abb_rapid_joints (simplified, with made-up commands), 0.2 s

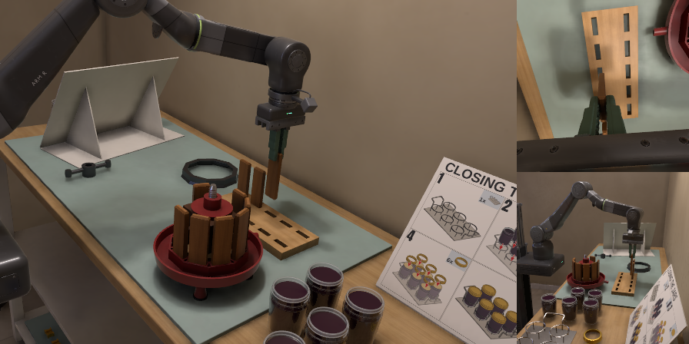R joints 12 55 46 0 79 79, 701 -205 190, 0 0 -100, -100 2 0, 9. Torso joints 520. Base. Camera -44 -929 600, 63 66 -40, 75 -66 10
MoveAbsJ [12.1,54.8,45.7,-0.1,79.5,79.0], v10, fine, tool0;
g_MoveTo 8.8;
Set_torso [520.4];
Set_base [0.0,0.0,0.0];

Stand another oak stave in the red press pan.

MoveAbsJ [12.5,48.7,51.6,-0.1,79.6,82.2], v300, fine, tool0;
g_MoveTo 0.0;
Set_base [0.1,-0.1,0.0];
